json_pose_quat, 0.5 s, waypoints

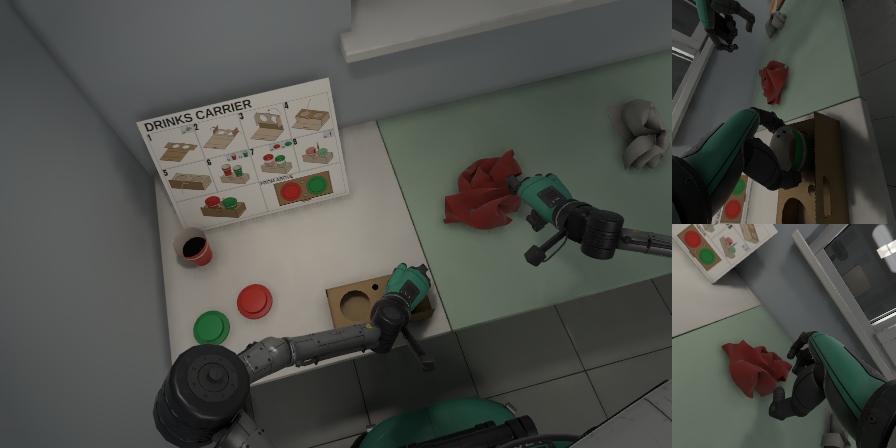R 528 -219 172, 27 -10 -96, 94 24 24, 31, tips 16 15 107, 16 78 108, 6 43 74, -10 40 66, -21 39 60. L 445 52 78, 33 9 -94, -48 87 -8, 64, tips 15 -6 124, 23 -85 125, 6 -85 125, -10 -43 56, -22 -42 50. Base. Camera 189 211 1035, 42 -6 -90, -25 -97 -5
{"right": {"position": [0.528, -0.219, 0.172], "rotation": [0.139, 0.614, 0.776, 0.043], "gripper": 0.031, "thumb": [0.016, 0.015, 0.107], "index": [0.016, 0.078, 0.108], "middle": [0.006, 0.043, 0.074], "ring": [-0.010, 0.040, 0.066], "little": [-0.021, 0.039, 0.060]}, "left": {"position": [0.445, 0.052, 0.078], "rotation": [0.176, -0.254, 0.951, 0.003], "gripper": 0.064, "thumb": [0.015, -0.006, 0.124], "index": [0.023, -0.085, 0.125], "middle": [0.006, -0.085, 0.125], "ring": [-0.010, -0.043, 0.056], "little": [-0.022, -0.042, 0.050]}, "base": [0.000, 0.000, 0.000]}

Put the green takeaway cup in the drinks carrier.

{"right": {"position": [0.528, -0.220, 0.172], "gripper": 0.030}, "left": {"position": [0.445, 0.052, 0.079], "gripper": 0.067, "thumb": [0.015, -0.004, 0.124], "index": [0.023, -0.086, 0.125], "middle": [0.006, -0.086, 0.125], "ring": [-0.010, -0.044, 0.055], "little": [-0.021, -0.041, 0.051]}}
